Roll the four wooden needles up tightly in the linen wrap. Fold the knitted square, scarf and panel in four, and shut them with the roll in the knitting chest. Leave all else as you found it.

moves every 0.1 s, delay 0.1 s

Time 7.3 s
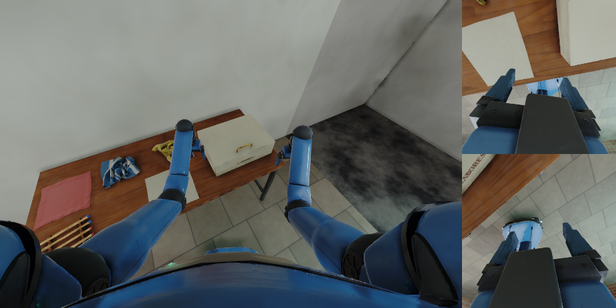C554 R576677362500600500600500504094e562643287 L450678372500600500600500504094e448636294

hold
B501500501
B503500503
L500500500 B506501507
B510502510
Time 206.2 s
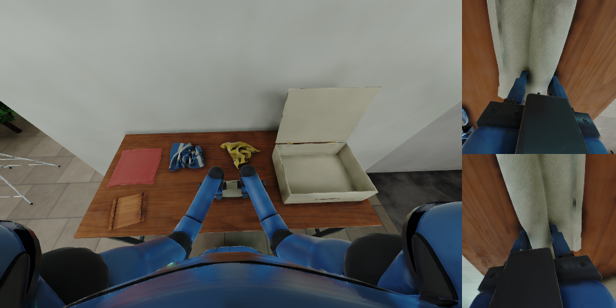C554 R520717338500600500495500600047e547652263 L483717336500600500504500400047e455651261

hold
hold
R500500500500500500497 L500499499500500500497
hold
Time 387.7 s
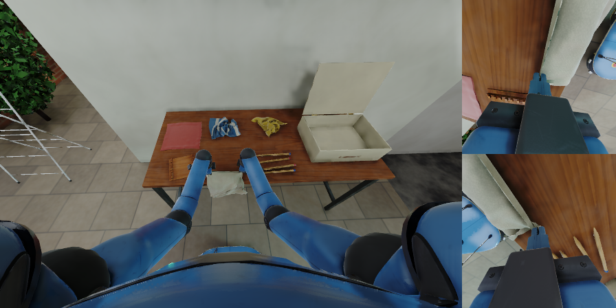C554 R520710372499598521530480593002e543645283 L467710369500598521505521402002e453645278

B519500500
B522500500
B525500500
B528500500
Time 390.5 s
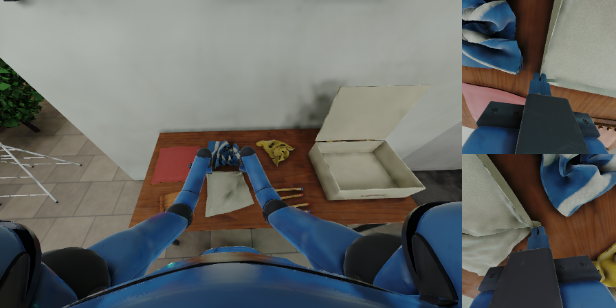C554 R521715373500599511530490595002e542640291 L467715370500599510505510401002e454641287

R501507502494500500500 L499507503494500500500
hold
hold
R500499499500500500500
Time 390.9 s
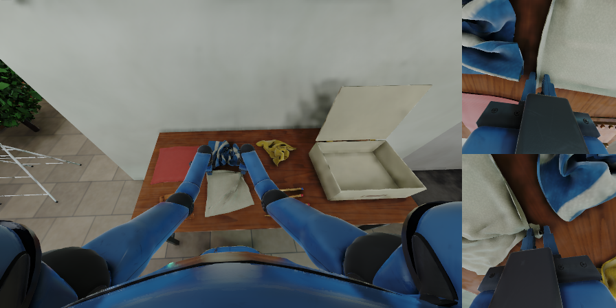C554 R521716373500600506530495595024e541638295 L467716371500600505505505400016e455637291

hold
hold
hold
hold
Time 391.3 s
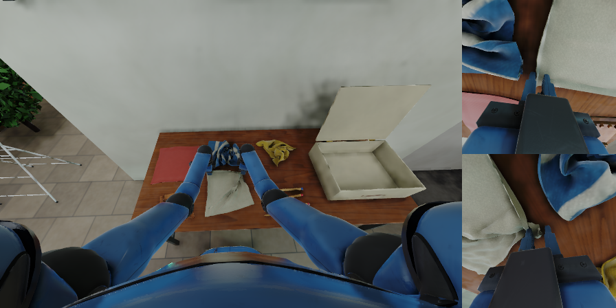C554 R521717373500600505530495595024e541637295 L467716371500600505505505400016e455637291

R500499499
hold
R502498502 L500500504
R504496504 L500499508
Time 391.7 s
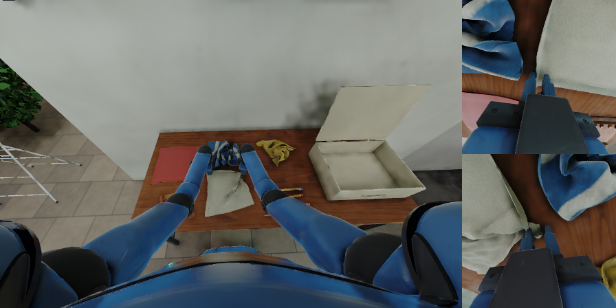C554 R521716373500600505530495595024e541637295 L467716371500600505505505400016e455637292

R505490504 L499493510
R504485502500500500503 L498487509
R504481499 L497479504501500500500
R504479497501501500504 L496476498502499500504
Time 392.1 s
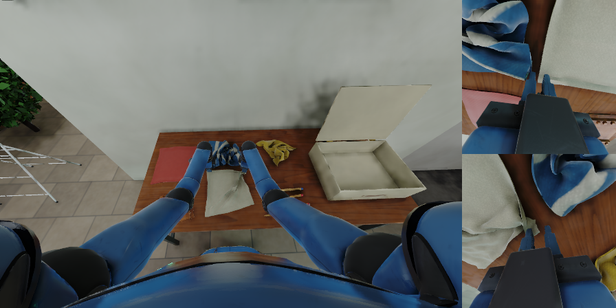C554 R523710374499600506530495595024e542638294 L466711375500600506505506400016e455635294

R505479495502502500500 L495476494503497500500
R507480493503503500500 L494476492504496499506
R508481492505504501500 L494477491505496499500
R508482492505504501500 L494477491505496500509
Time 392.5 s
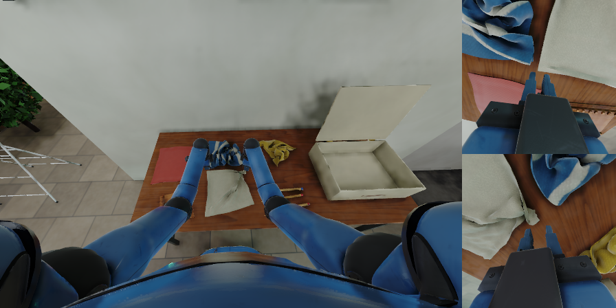C554 R526701372499599511534490593028e544643287 L463700372500599512510512401022e453641286

R508482493505504501500 L493477491505496500500
R508482493505505501500 L493477491504496499500
R508482492505505501500 L493477491504496499500
R508482492505504500500 L493477492505496500504
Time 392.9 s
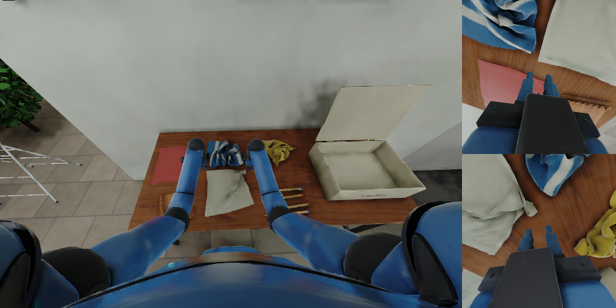C554 R529693369498598519541483590028e547647280 L460690368500598519516519403025e451645278

R507484493505504500500 L494479492504496500500
R506486494504503501500 L495481493504497500500
R505488495503502501500 L496486495503498500500
R503491497502502500500 L497490496502498500500
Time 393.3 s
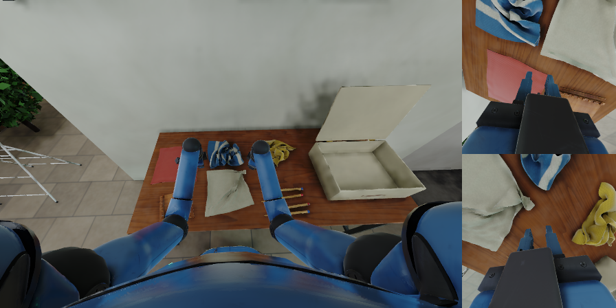C554 R532687366499597525545478586028e548649275 L458682365499597525521525405029e450647274

hold
R500499500
L500500500
hold
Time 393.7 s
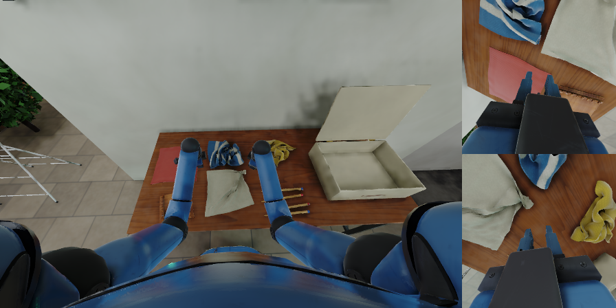C554 R533686366499597526546477586028e548649274 L458681365499597526522526406029e450648273

hold
R499503496499498500500 L504503501499501500500
R497507493498495500500 L509508502498502500497
R495511489497492499500 L515513503496502500500
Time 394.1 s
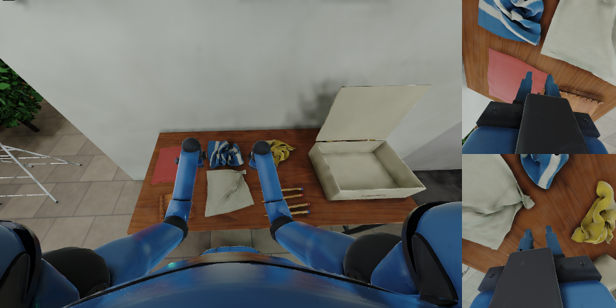C554 R532687364498597524543479588028e548649274 L460682365499597524520524405029e451647274

R494513487496489498500 L520516503495503500500
R493515484495488498500 L523519504495504500500
R493517482494487498500 L525521504495504500494
R493517482494486498500 L526521504494504500500
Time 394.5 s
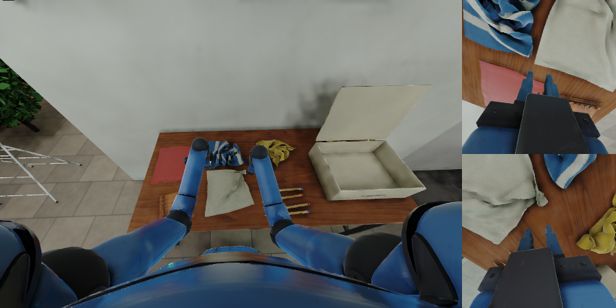C554 R529694357498599517526484595028e548650271 L469691367500599517515516403020e454645279

R492517482494486498500 L525521504494504500496
R492517482494486498500 L525521504494504500500
R492517482494486498500 L526522504494504500497
R492518482494486498500 L526522505494504500500
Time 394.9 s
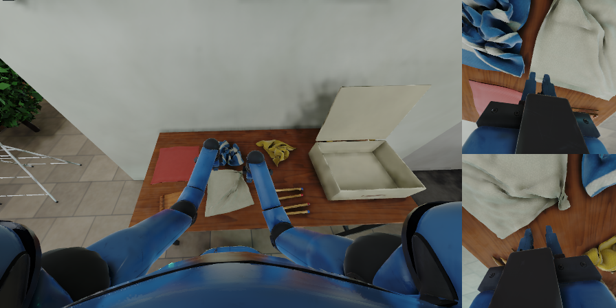C554 R526701350498600507504493600028e548651268 L481701369500600507509507401013e460639288

R493519483495486498500 L524522505494504500500
R495522486496490499500 L517522503496503500500
R496523491497493500500 L510523501498502500500
R498520495 L504520500
